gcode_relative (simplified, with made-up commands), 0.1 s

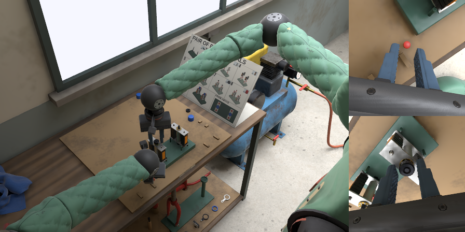R 737 -50 143, 0 0 -100, 61 79 0, 29. L 678 40 62, 30 -35 -89, -76 -65 0, 24. Camera 86 550 1050, 51 -55 -66, -74 -67 -1

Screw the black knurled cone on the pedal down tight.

T1 G91 G1 X0.0 Y0.0 Z0.0 A0.0 B0.1 C11.7 S28.5
